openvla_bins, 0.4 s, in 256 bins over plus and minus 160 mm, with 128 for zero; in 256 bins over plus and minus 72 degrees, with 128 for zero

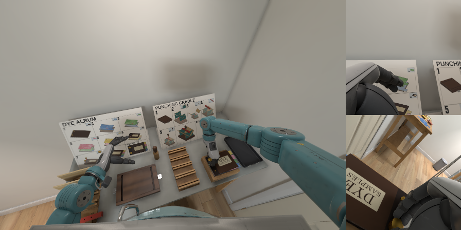R 211 249 653, 1 70 72, 14 71 -69, 14, tips 15 33 125, 24 62 125, 7 62 125. L -202 158 524, 58 7 81, 42 82 -38, 96, tips 15 12 123, 21 -106 124, 4 -106 125. Base. Camera 716, 0 -70 -72

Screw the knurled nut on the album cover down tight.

129 128 128 128 188 189 0 129 130 127 128 126 128 127 127 128 128 128 128 128 128 128 255 128 128 128 128 128 128 128 128 128 128 128 128
